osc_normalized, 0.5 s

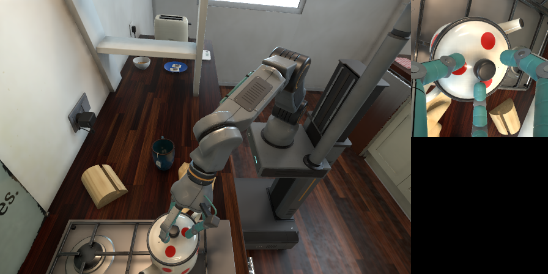R 522 540 1094, 30 35 -89, 95 -23 23, 47, tips 0 -29 146, 32 18 146, -25 15 146. Camera 508 759 1604, -9 -72 -69, -100 4 9

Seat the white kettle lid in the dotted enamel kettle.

[-0.161, -0.184, 0.449, 0.000, 0.000, 0.000, 0.41, 0.000, 0.013, 0.003, -0.047, -0.026, 0.001, 0.028, -0.011, 0.000]
